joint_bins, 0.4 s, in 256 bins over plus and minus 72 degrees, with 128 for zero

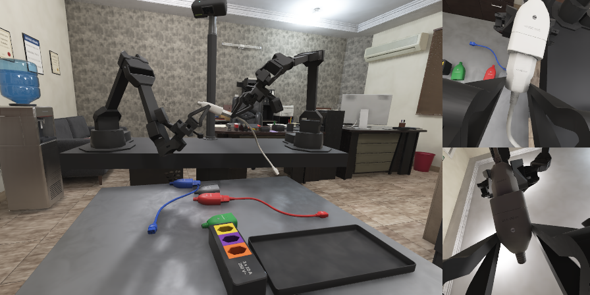R joints 49 42 113 152 117 -161, 313 -54 294, 4 67 74, -100 2 3, 42. L joints 49 10 97 36 48 119, 315 38 269, -3 -63 -78, -100 3 1, 31. Camera 994 -90 296, -97 13 -20, 12 99 3

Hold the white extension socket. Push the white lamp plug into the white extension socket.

128 128 128 128 128 128 125 129 129 127 127 128 129 80
